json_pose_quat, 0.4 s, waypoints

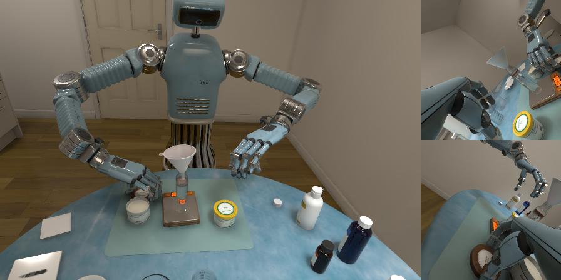R 531 -182 17, 0 2 -100, 15 99 2, 69, tips 16 46 128, 25 132 127, 6 131 127, -11 130 123, -27 133 106. L 601 139 158, 34 -9 -94, -53 80 -27, 84, tips 17 -39 127, 25 -139 127, 6 -139 127, -11 -140 122, -28 -142 106. Camera 1140 -58 572, -86 13 -50, 10 99 7
{"right": {"position": [0.531, -0.182, 0.017], "rotation": [0.002, 0.075, 0.997, 0.011], "gripper": 0.069, "thumb": [0.016, 0.046, 0.128], "index": [0.025, 0.132, 0.127], "middle": [0.006, 0.131, 0.127], "ring": [-0.011, 0.130, 0.123], "little": [-0.027, 0.133, 0.106]}, "left": {"position": [0.601, 0.139, 0.158], "rotation": [0.150, -0.299, 0.937, -0.096], "gripper": 0.084, "thumb": [0.017, -0.039, 0.127], "index": [0.025, -0.139, 0.127], "middle": [0.006, -0.139, 0.127], "ring": [-0.011, -0.140, 0.122], "little": [-0.028, -0.142, 0.106]}}

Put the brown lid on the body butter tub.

{"right": {"position": [0.531, -0.180, 0.014], "rotation": [0.001, 0.074, 0.997, 0.014], "gripper": 0.054, "thumb": [0.016, 0.048, 0.128], "index": [0.025, 0.127, 0.127], "middle": [0.006, 0.129, 0.127], "ring": [-0.011, 0.126, 0.122], "little": [-0.027, 0.128, 0.106]}, "left": {"thumb": [0.016, -0.038, 0.127], "middle": [0.006, -0.140, 0.127]}}
